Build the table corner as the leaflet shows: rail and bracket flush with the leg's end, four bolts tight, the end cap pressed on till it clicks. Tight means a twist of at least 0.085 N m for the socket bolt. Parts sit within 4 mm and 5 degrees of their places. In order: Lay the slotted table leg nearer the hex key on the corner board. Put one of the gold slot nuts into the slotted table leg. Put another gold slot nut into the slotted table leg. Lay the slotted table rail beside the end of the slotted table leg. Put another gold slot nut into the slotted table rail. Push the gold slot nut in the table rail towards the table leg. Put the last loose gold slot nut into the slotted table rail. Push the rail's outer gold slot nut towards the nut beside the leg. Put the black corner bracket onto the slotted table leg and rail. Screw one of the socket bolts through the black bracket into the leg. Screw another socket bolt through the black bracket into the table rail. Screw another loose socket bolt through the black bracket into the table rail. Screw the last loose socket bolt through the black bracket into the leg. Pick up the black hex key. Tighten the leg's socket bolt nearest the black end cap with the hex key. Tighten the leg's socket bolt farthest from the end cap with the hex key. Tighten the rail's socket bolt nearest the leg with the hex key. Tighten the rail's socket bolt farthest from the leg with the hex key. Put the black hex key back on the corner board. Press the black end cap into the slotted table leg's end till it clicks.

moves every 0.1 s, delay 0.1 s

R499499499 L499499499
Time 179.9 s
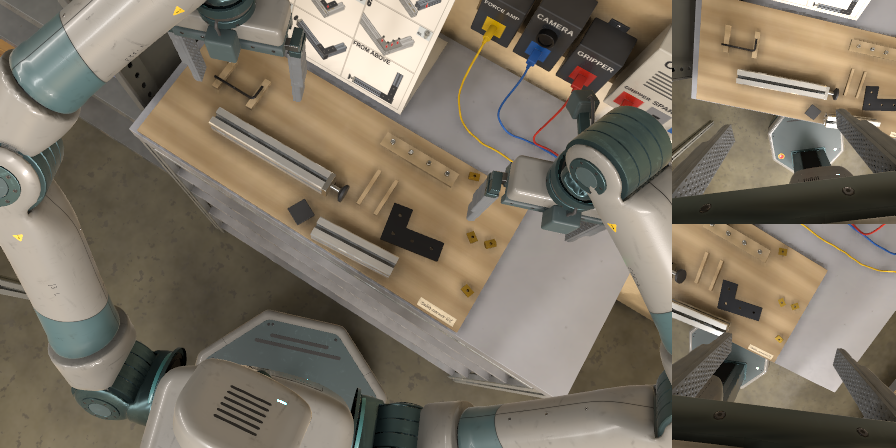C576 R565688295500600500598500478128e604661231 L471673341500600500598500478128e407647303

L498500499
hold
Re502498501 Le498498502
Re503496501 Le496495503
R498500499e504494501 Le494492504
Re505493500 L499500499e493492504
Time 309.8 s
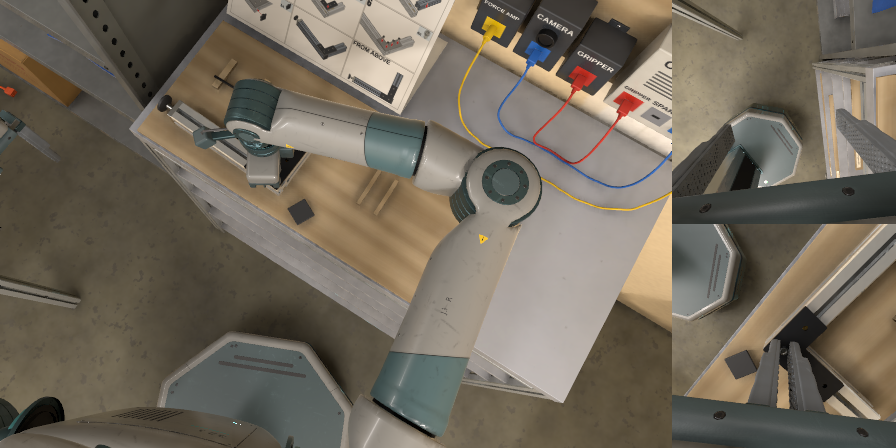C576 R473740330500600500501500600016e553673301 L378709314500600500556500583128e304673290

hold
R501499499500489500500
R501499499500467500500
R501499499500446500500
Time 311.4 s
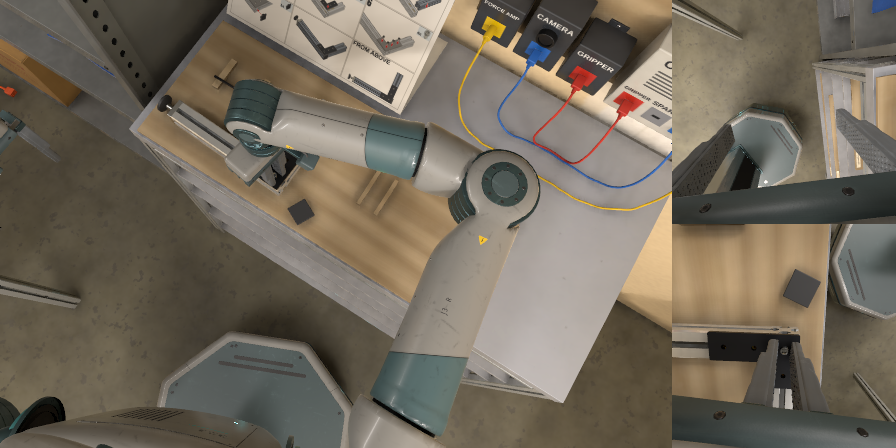C576 R473740330500600500450500413016e553676301 L378709313500600500556500583128e304673291

R500499499500428500500
R501499499500428500500
R501499499500428500500
R501499499500428500500
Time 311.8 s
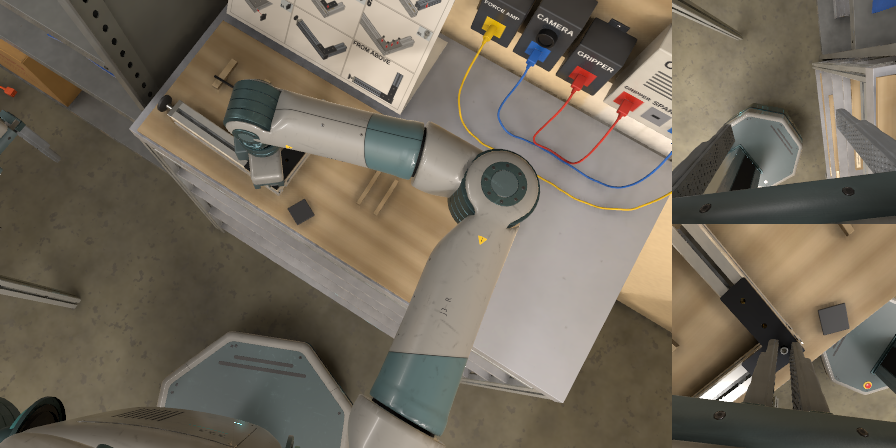C576 R473740330500600500532500405016e553675301 L378709313500600500556500583128e304673291

R501499499500428500500
R501499499500428500500
R501499499500428500500
R501499499500428500500
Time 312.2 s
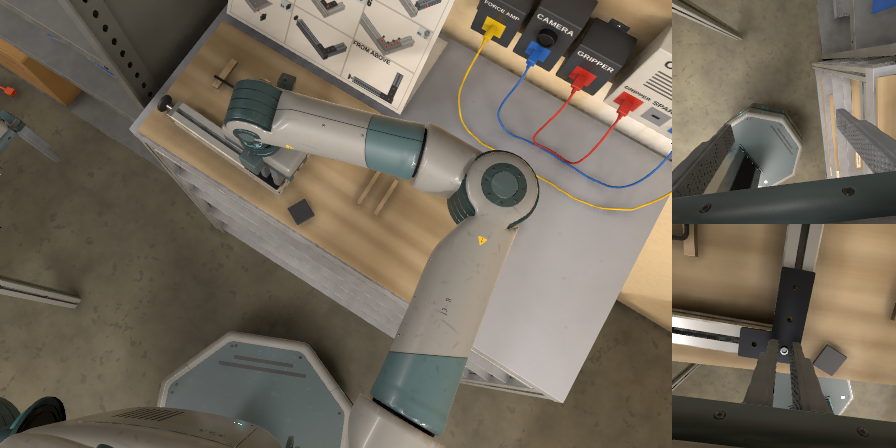C576 R473740330500600500593500462016e553676301 L378709314500600500556500583128e304673291

R501499498500428500500e498500501
R501499498500428500500
R501499499500428500500
R501500499500428500500
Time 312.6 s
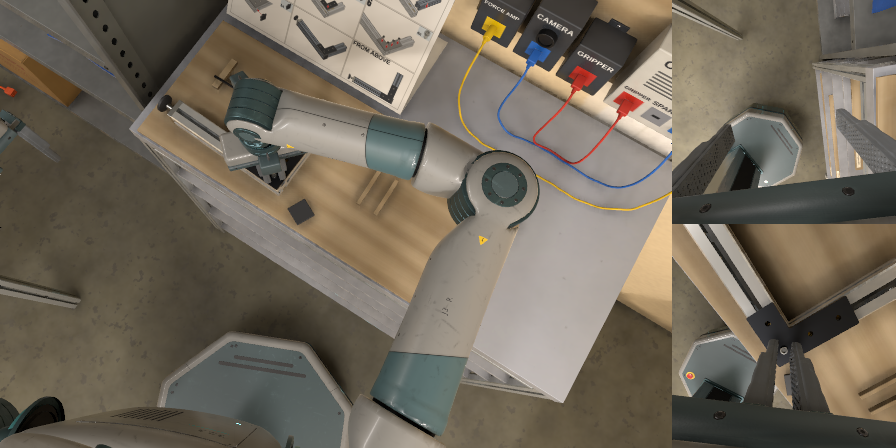C576 R473740330500600500589500545016e553677301 L378709313500600500556500583128e304673290

R501499499500434500484
R500499499500454500500
hold
hold
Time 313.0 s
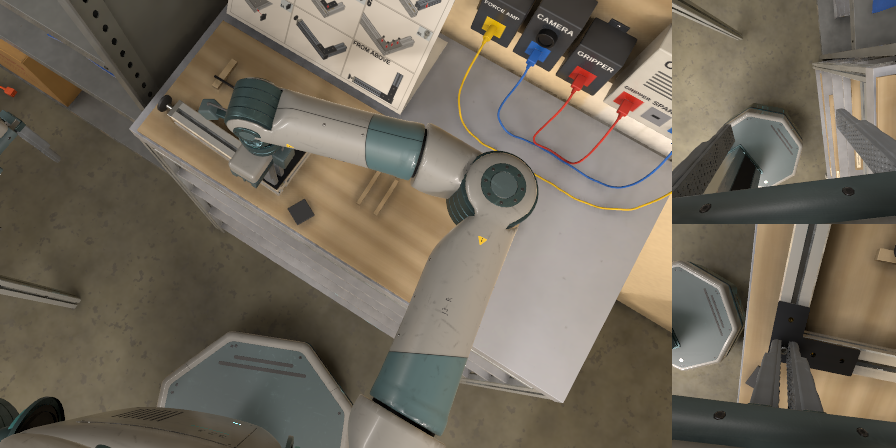C576 R473740330500600499548501588008e552677301 L378709313500600500556500583128e304673290

R501499499501504500500
R501499499501526500500
R501499499500548500500
R501499499500565500500e499498501
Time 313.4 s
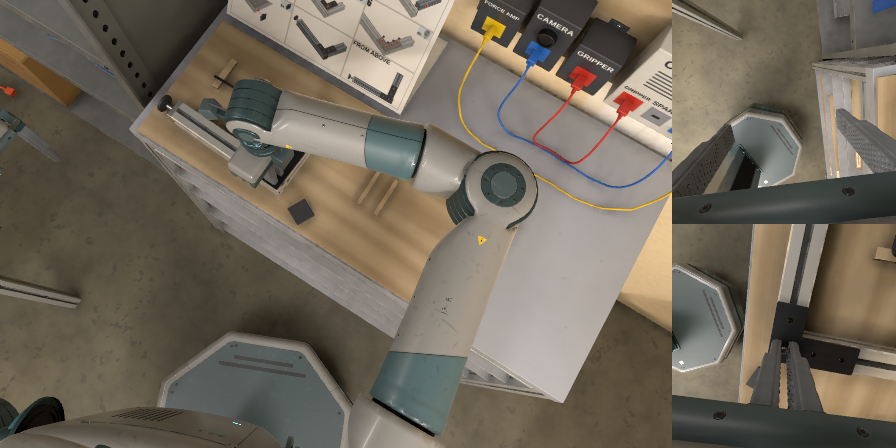C576 R473740330500600500560500580008e552677301 L378709313500600500556500583128e304673290

R501499499500570500500
R501499499500572500500
R501500499500572500500
R501500499500572500500
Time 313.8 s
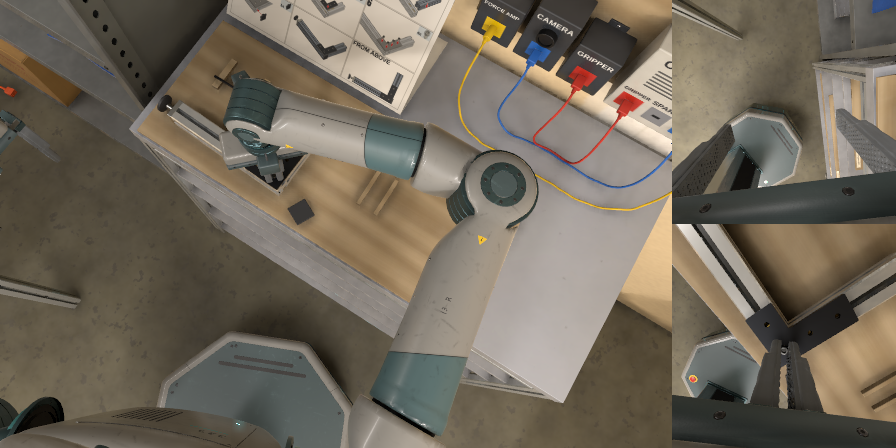C576 R473740330500600500600500500008e552676301 L378709313500600500556500583128e303673290

R501500499500572500500e500498500 Le501501501
R501499499500572500500
R501499499500572500500
R501499499500572500500
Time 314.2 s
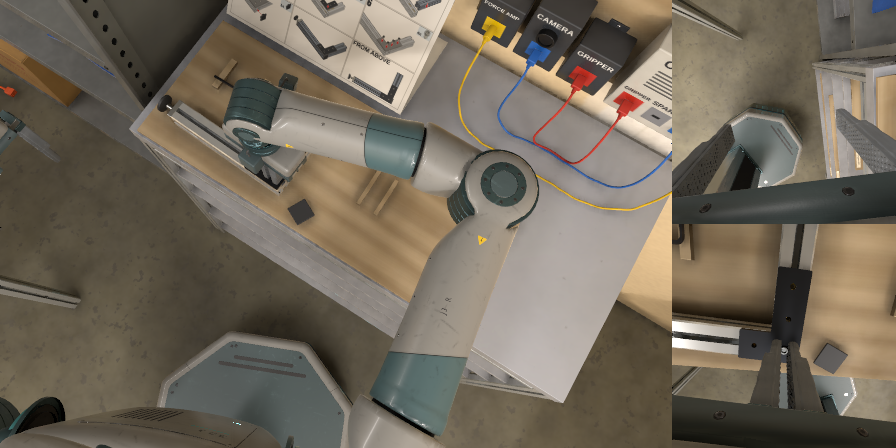C576 R473740330500600499566500425008e552676301 L378709313500600500556500583128e304673290

R501499499501572500500
R500499499501572500500
R500499499501571500500
R500499499500571500500
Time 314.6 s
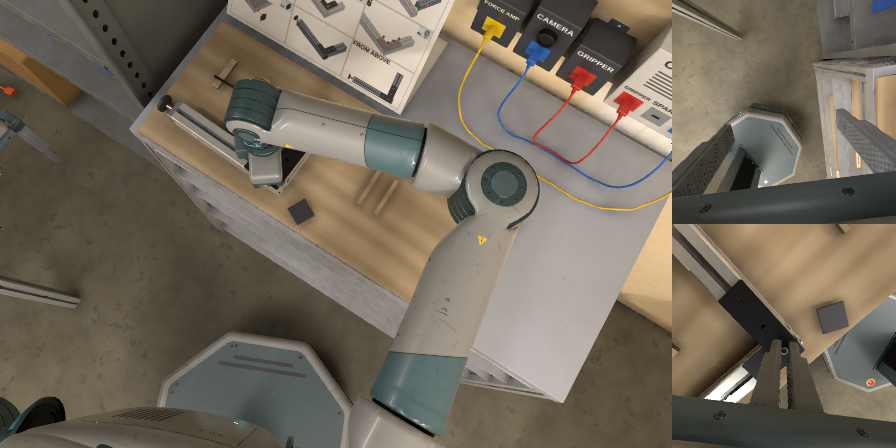C576 R473740330500600500487500401008e552676301 L378709313500600500556500583128e304673290

R501500499500572500500e500497500
R501500499500572500500
R501499499501572500500
R501499499501572500500
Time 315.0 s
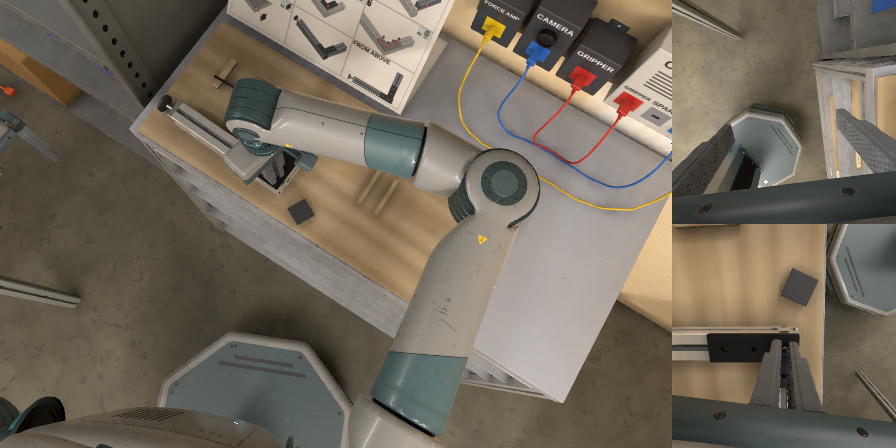C576 R473740330500600500417500444008e552675301 L378709313500600500556500583128e303673290

R501499499500572500500
R501499499500572500500
R501499499500572500500
R501499498500572500500
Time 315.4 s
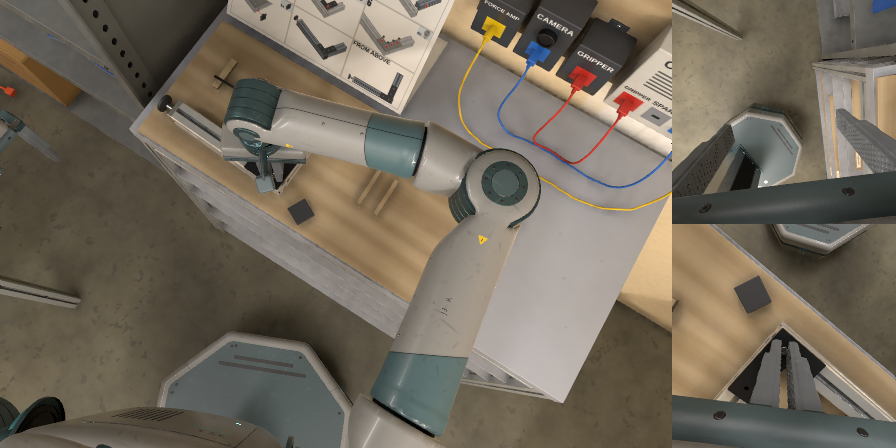C576 R473740330500600500403500526008e553675301 L378709313500600500556500583128e303673290

R501499498500572500500e500498500
R501500499500572500500
R501500499500572500500
R500500499500570500500
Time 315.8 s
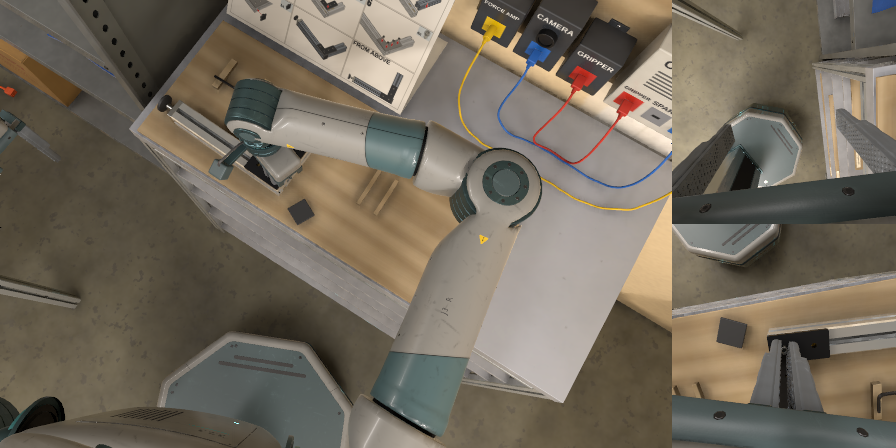C576 R473740330500600500456500590008e553674301 L378709313500600500556500583128e303673290

R501500499500553500500
hold
R501500499500511500500
hold
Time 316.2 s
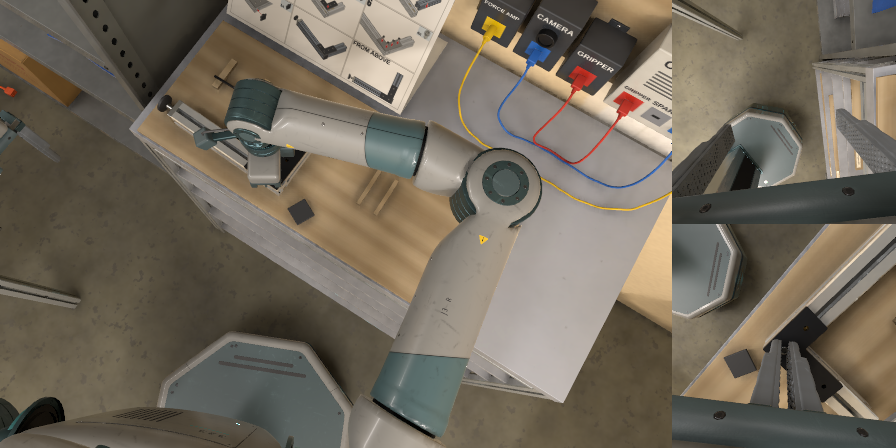C576 R473740330500600500500500600008e553674301 L378709313500600500556500583128e303673290

hold
hold
R501500499500500500515
R501500499500500500514
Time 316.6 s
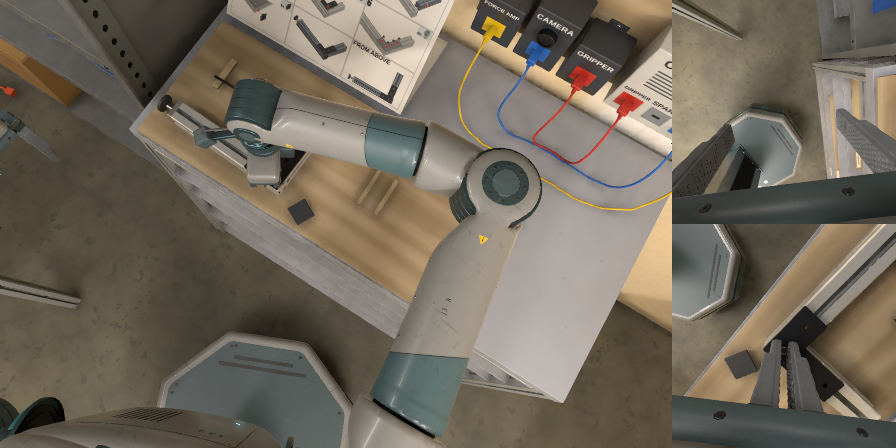C576 R473740330500600500501500600023e553674301 L378709313500600500556500583128e303673290

R500499499
hold
R500496499
R501492499
R501487499500499500500
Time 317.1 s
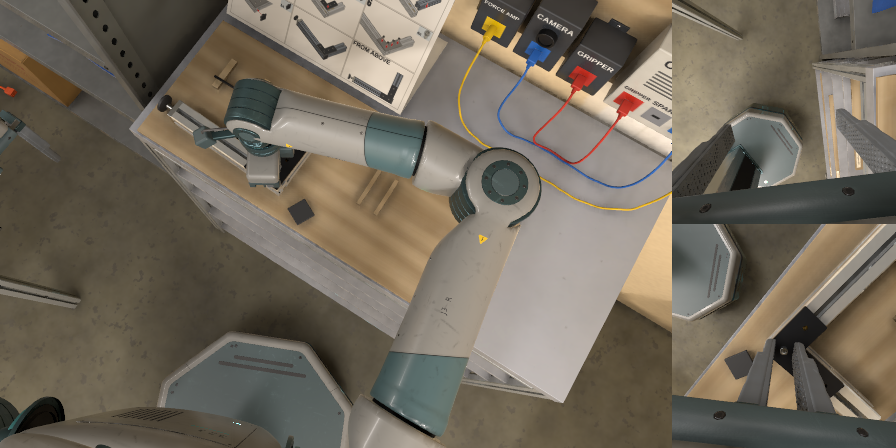C576 R473740330500600500501500600022e553673301 L378709313500600500556500583128e303673290

R502483499500497500500
R505483500500491500500
R510487501501480500500
R516492502500466500500
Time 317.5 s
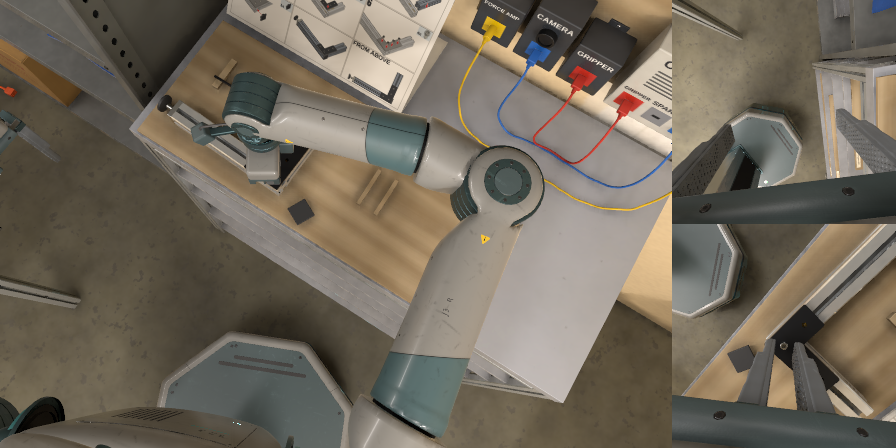C576 R474735331500600500495500600022e553671300 L378709313500600500556500583128e303673290

R523496503500451500500e515498492
R528498505500442500500
R530499506500437500500
R530499506500436500500
